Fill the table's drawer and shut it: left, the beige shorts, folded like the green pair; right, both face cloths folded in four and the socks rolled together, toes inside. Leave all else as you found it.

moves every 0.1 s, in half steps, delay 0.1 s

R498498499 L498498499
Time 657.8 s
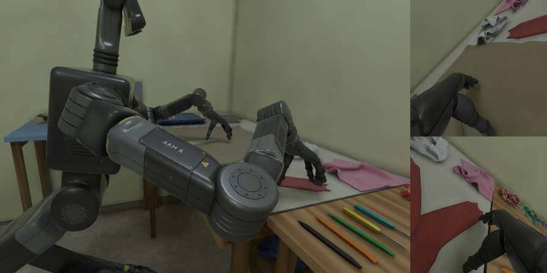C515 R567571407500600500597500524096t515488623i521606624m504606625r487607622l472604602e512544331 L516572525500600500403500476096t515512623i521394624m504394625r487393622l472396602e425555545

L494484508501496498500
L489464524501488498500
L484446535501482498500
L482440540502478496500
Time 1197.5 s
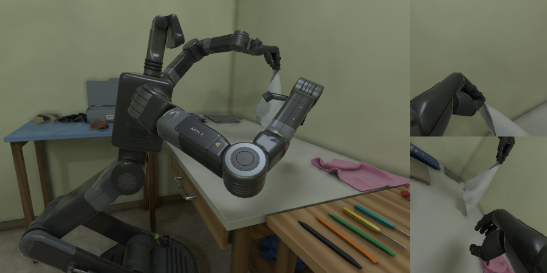C515 R574542453510593536524463590032t515523625i521570625m504571625r488571622l472573609e520546366 L580487530553582520423557472000t514455623i521451625m504452625r487453622l472451610e481468572

hold
hold
hold
hold
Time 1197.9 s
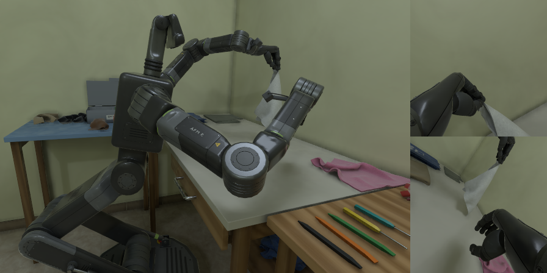C515 R574542453510593536524463590032t515523625i521570625m504571625r488571622l472573609e520546366 L580487530553582520423557472000t514455623i521451625m504452625r487453622l472451610e481468572

hold
hold
hold
hold
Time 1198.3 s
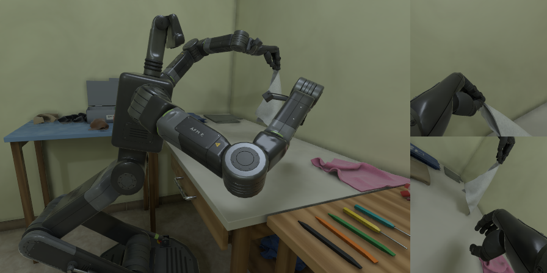C515 R574542453510593536524463590032t515523625i521570625m504571625r488571622l472573609e520546366 L580487530553582520423557472000t514455623i521451625m504452625r487453622l472451610e481468572

hold
hold
hold
hold
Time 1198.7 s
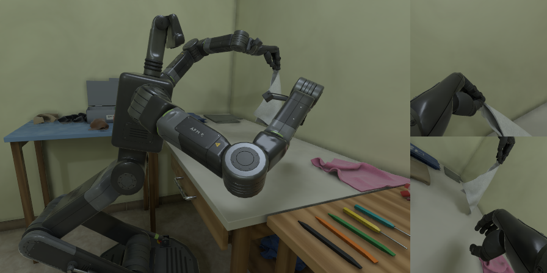C515 R574542453510593536524463590032t515523625i521570625m504571625r488571622l472573609e520546366 L580487530553582520423557472000t514455623i521451625m504452625r487453622l472451610e481468572

hold
hold
hold
hold
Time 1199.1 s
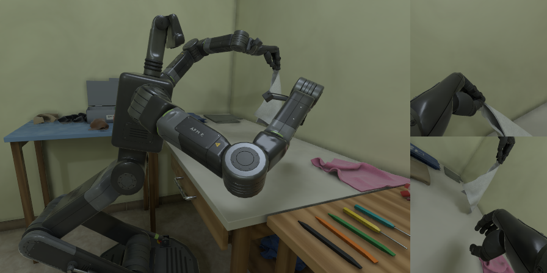C515 R574542453510593536524463590032t515523625i521570625m504571625r488571622l472573609e520546366 L580487530553582520423557472000t514455623i521451625m504452625r487453622l472451610e481468572

hold
hold
hold
hold
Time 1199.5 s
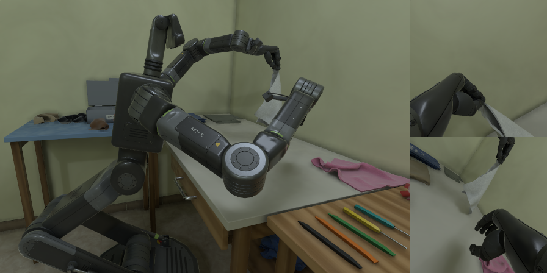C515 R574542453510593536524463590032t515523625i521570625m504571625r488571622l472573609e520546366 L580487530553582520423557472000t514455623i521451625m504452625r487453622l472451610e481468572

hold
hold
hold
hold
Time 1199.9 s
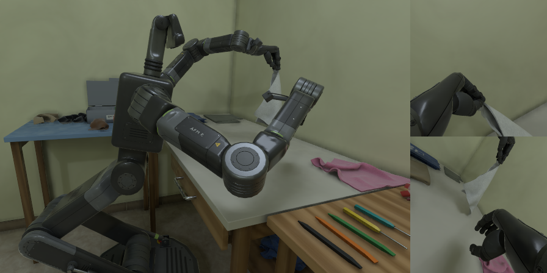C515 R574542453510593536524463590032t515523625i521570625m504571625r488571622l472573609e520546366 L580487530553582520423557472000t514455623i521451625m504452625r487453622l472451610e481468572

hold
hold
hold
hold
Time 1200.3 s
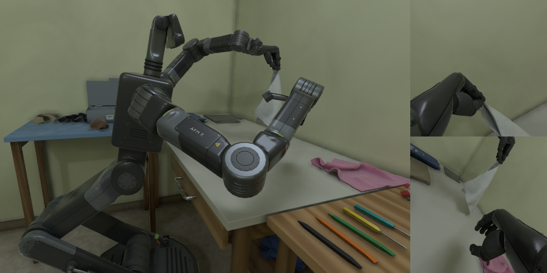C515 R574542453510593536524463590032t515523625i521570625m504571625r488571622l472573609e520546366 L580487530553582520423557472000t514455623i521451625m504452625r487453622l472451610e481468572

hold
hold
hold
hold
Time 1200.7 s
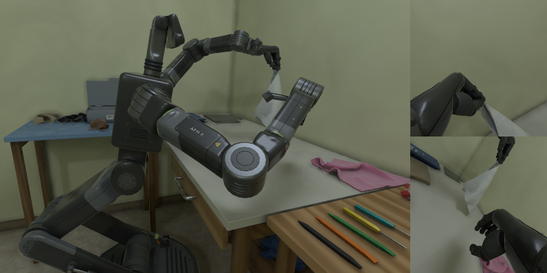C515 R574542453510593536524463590032t515523625i521570625m504571625r488571622l472573609e520546366 L580487530553582520423557472000t514455623i521451625m504452625r487453622l472451610e481468572

hold
hold
hold
hold
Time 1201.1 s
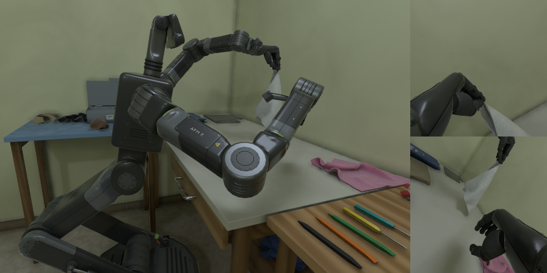C515 R574542453510593536524463590032t515523625i521570625m504571625r488571622l472573609e520546366 L580487530553582520423557472000t514455623i521451625m504452625r487453622l472451610e481468572

hold
hold
hold
hold
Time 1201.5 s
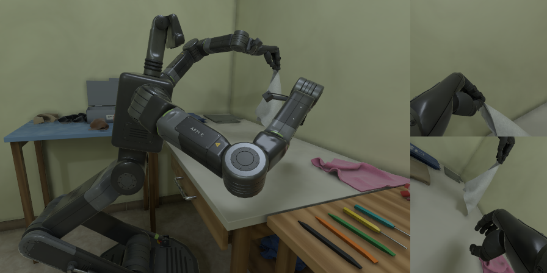C515 R574542453510593536524463590032t515523625i521570625m504571625r488571622l472573609e520546366 L580487530553582520423557472000t514455623i521451625m504452625r487453622l472451610e481468572

R497496488502498501500 L492496488498498505500
R496496476502496501500 L486494472496496514500e506482472
R497496468503494499500 L482492463496496518500e510478463
R496494465503494499500 L482494463495496520500e512482464
R497494468502494501500 L483494466495496520500e514484465
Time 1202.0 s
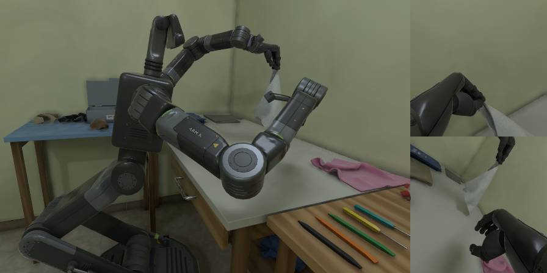C515 R574542449509592538521461590032t515523625i521570625m504571625r488571622l472573609e518546365 L578487525546586520419550470000t514455623i521451625m504452625r487453622l472451610e482465568

R498494471500494500500 L484494467496496518500
R496496470500494500500 L484492467496496518500
R496496470503494499500 L484494467496496518500
R496494470503494499500 L484494467496496518500
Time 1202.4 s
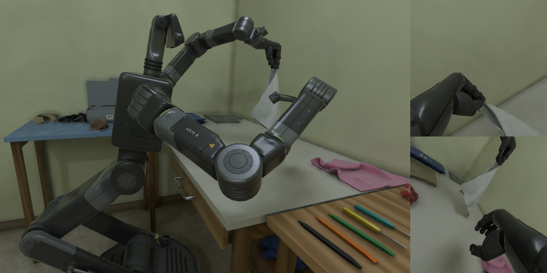C515 R574541442507592539518461590032t515523625i521570625m504571625r488571622l472573609e516546362 L575486518533593518414538466000t514455623i521451625m504452625r487453622l472451610e485462560

R496494470500494500500 L484494468496496518500
R496494470500494500500 L482494468495494520500
R495494472502494501500 L482494468495494520500
R495496472503494499500 L484496467496496518500
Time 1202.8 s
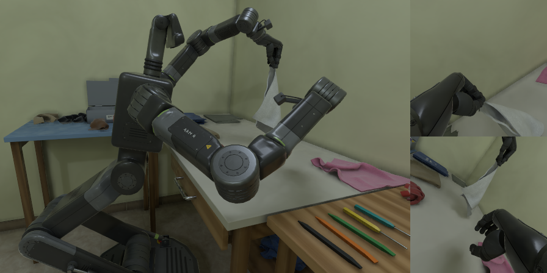C515 R574541436506591540514459590032t515523625i521570625m504571625r488571622l472573609e514546360 L572485511520597516411525462000t514455623i521451625m504452625r487453622l472451610e488461553

R496496470 L484496468496496518500
R496494470500496500500 L484496468496496518500
R495494472502494501500 L484494468496496518500e511496452
R497494472503494499500 L484494467496496518500
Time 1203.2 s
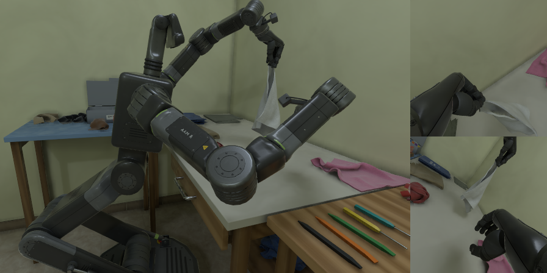C515 R573540429504591542510458590032t515523625i521570625m504571625r488571622l472573609e512545358 L568485503506599513410512458000t514455623i521451625m504452625r487453622l472451610e491460544

R496494470503494499500 L483494466496496518500
R496494470500494500500 L484496468496496518500
R495496472500494500500 L485496471496496518500
R497496483500496500500 L489496482497496512500
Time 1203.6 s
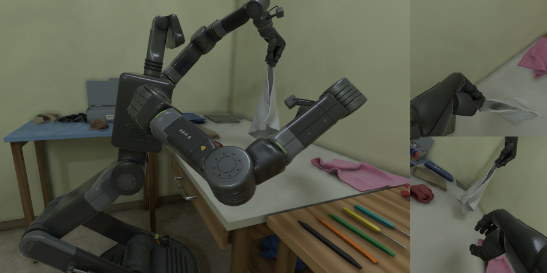C515 R573540423503590544506456590032t515523625i521570625m504571625r488571622l472573609e511545357 L565485496493599511410499456000t514455623i521451625m504452625r487453622l472451610e494460535

hold
hold
hold
hold
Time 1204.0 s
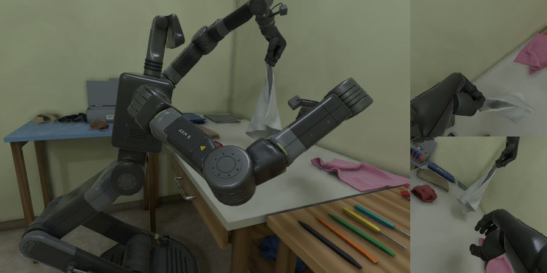C515 R573539420502590544505456590032t515523625i521570625m504571625r488571622l472573609e511545356 L564484493488599509411493454000t514455623i521451625m504452625r487453622l472451610e495461531

hold
hold
hold
hold
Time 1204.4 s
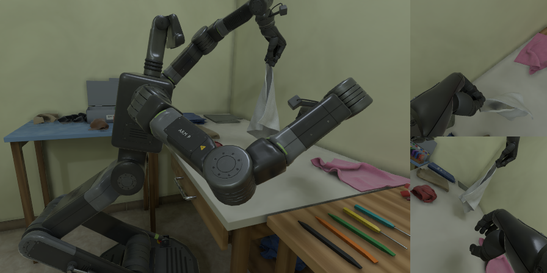C515 R573539420502590544505456590032t515523625i521570625m504571625r488571622l472573609e511545356 L564484493488599509411493454000t514455623i521451625m504452625r487453622l472451610e495461531

hold
hold
hold
hold
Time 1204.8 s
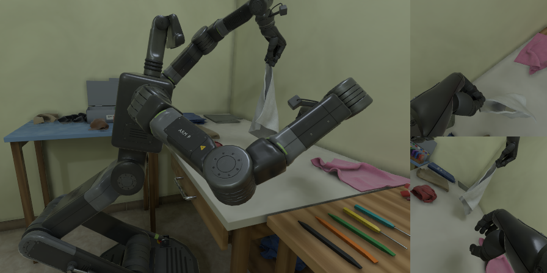C515 R573539420502590544505456590032t515523625i521570625m504571625r488571622l472573609e511545356 L564484493488599509411493454000t514455623i521451625m504452625r487453622l472451610e495461531

hold
hold
hold
hold
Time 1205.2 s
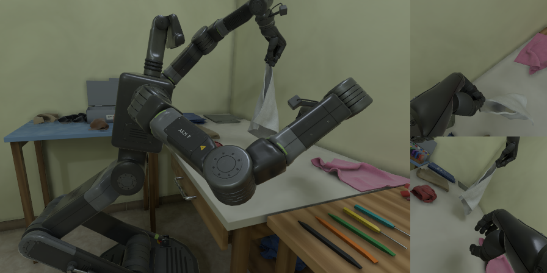C515 R573539420502590544505456590032t515523625i521570625m504571625r488571622l472573609e511545356 L564484493488599509411493454000t514455623i521451625m504452625r487453622l472451610e495461531

hold
hold
hold
hold
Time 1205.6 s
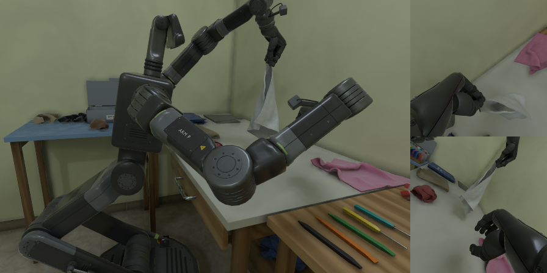C515 R573539420502590544505456590032t515523625i521570625m504571625r488571622l472573609e511545356 L564484493488599509411493454000t514455623i521451625m504452625r487453622l472451610e495461531

hold
hold
hold
hold
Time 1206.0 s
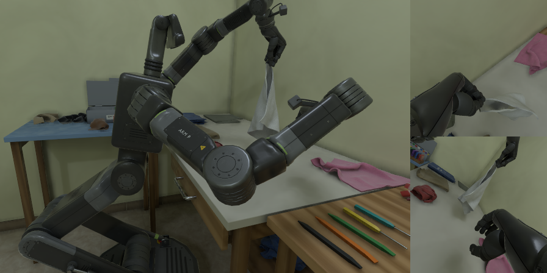C515 R573539420502590544505456590032t515523625i521570625m504571625r488571622l472573609e511545356 L564484493488599509411493454000t514455623i521451625m504452625r487453622l472451610e495461531

hold
hold
hold
hold
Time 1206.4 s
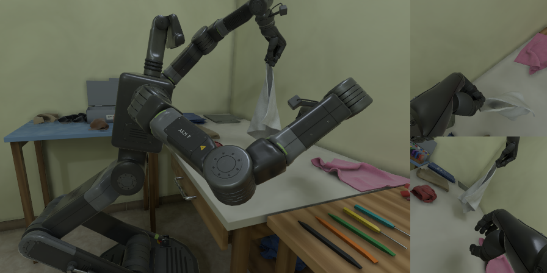C515 R573539420502590544505456590032t515523625i521570625m504571625r488571622l472573609e511545356 L564484493488599509411493454000t514455623i521451625m504452625r487453622l472451610e495461531

hold
hold
hold
hold
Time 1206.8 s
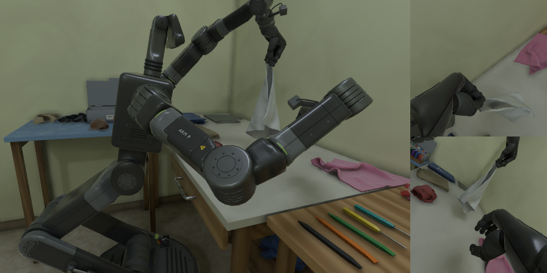C515 R573539420502590544505456590032t515523625i521570625m504571625r488571622l472573609e511545356 L564484493488599509411493454000t514455623i521451625m504452625r487453622l472451610e495461531

hold
hold
hold
hold
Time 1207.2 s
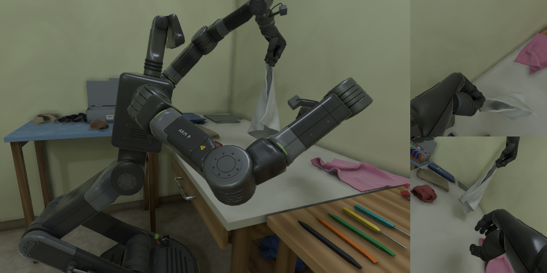C515 R573539420502590544505456590032t515523625i521570625m504571625r488571622l472573609e511545356 L564484493488599509411493454000t514455623i521451625m504452625r487453622l472451610e495461531

hold
hold
hold
hold
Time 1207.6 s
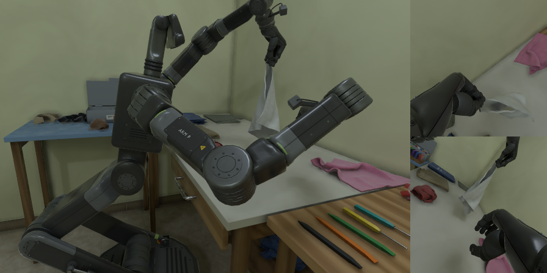C515 R573539420502590544505456590032t515523625i521570625m504571625r488571622l472573609e511545356 L564484493488599509411493454000t514455623i521451625m504452625r487453622l472451610e495461531

hold
hold
hold
hold
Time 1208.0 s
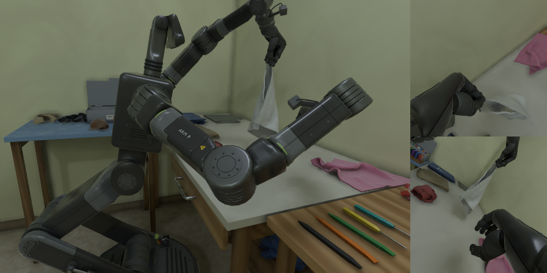C515 R573539420502590544505456590032t515523625i521570625m504571625r488571622l472573609e511545356 L564484493488599509411493454000t514455623i521451625m504452625r487453622l472451610e495461531

hold
hold
hold
hold
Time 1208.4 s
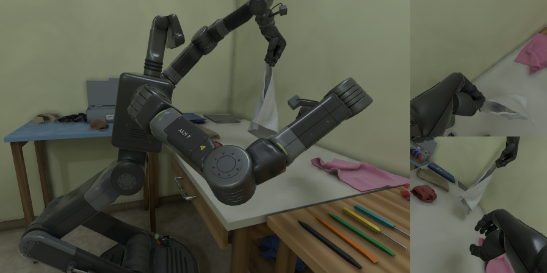C515 R573539420502590544505456590032t515523625i521570625m504571625r488571622l472573609e511545356 L564484493488599509411493454000t514455623i521451625m504452625r487453622l472451610e495461531

hold
hold
hold
hold
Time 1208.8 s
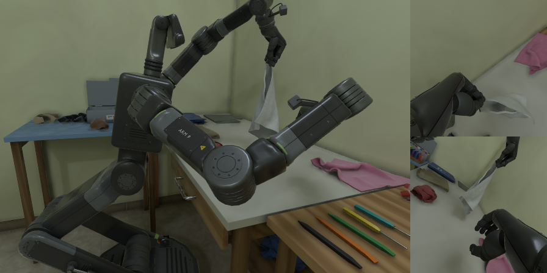C515 R573539420502590544505456590032t515523625i521570625m504571625r488571622l472573609e511545356 L564484493488599509411493454000t514455623i521451625m504452625r487453622l472451610e495461531

hold
hold
hold
hold
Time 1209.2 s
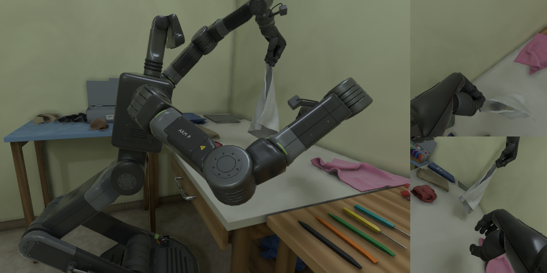C515 R573539420502590544505456590032t515523625i521570625m504571625r488571622l472573609e511545356 L564484493488599509411493454000t514455623i521451625m504452625r487453622l472451610e495461531

hold
hold
hold
hold
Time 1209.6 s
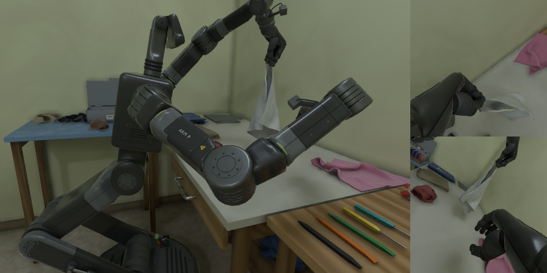C515 R573539420502590544505456590032t515523625i521570625m504571625r488571622l472573609e511545356 L564484493488599509411493454000t514455623i521451625m504452625r487453622l472451610e495461531

hold
hold
hold
hold
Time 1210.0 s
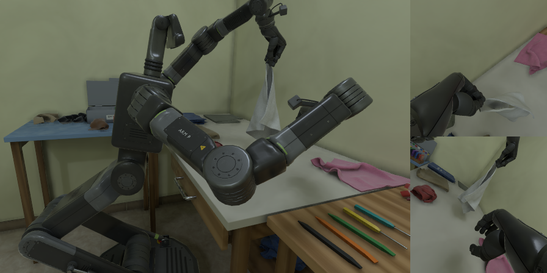C515 R573539420502590544505456590032t515523625i521570625m504571625r488571622l472573609e511545356 L564484493488599509411493454000t514455623i521451625m504452625r487453622l472451610e495461531

hold
hold
hold
hold
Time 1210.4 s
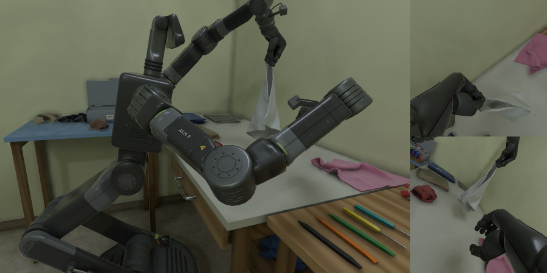C515 R573539420502590544505456590032t515523625i521570625m504571625r488571622l472573609e511545356 L564484493488599509411493454000t514455623i521451625m504452625r487453622l472451610e495461531

hold
hold
hold
hold
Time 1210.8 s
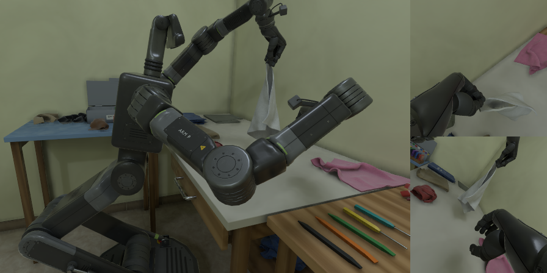C515 R573539420502590544505456590032t515523625i521570625m504571625r488571622l472573609e511545356 L564484493488599509411493454000t514455623i521451625m504452625r487453622l472451610e495461531

L509500500499500497500
R497496501498502499500 L521504498
R497496503 L525508498499500497500
R497498503498502499500 L524512500499500497500
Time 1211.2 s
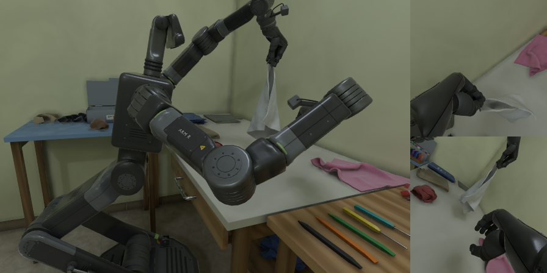C515 R573539420502590543505457590032t515523625i521570625m504571625r488571622l472573609e511545356 L566485493489599509411494454000t514455623i521451625m504452625r487453622l472451610e496462530

R496498505497502501500 L521514503498502495500
R493498506496502500500 L518516504
R493496506496502498500 L513516506
R495496506498504499500 L506518505499500497500
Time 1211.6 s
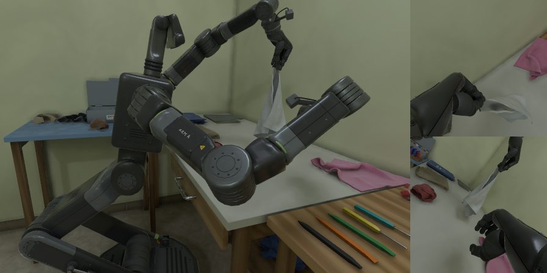C515 R572539421503591542507458591032t515523625i521570625m504571625r488571622l472573609e511544356 L571488493491599508411496455000t514455623i521451625m504452625r487453622l472451610e498464530

R495498506497506501500 L503522508498498495500
R492498507496506500500 L500526513e498502523
R491498511493508501500 L496532524499498497500e497502531
R489498515493508501500 L492536532499498497500e496504542
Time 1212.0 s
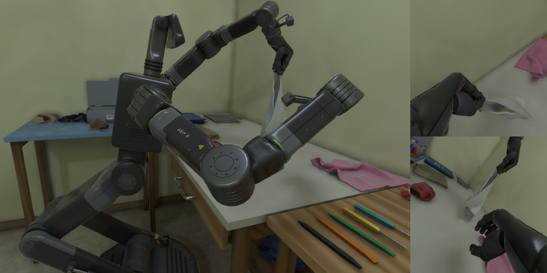C515 R571540422504592539510460591032t515523625i521570625m504571625r488571622l472573609e510544355 L573493494493599507411497454000t514455623i521451625m504452625r487453622l472451610e499465533

R488498517493508501500 L491542540497498497500e498510552
R487498518494508499500e494492493 L489546543e495510555
R488500521494508499500e496492494 L488550550
R488498521495508502500 L486548551499498497500
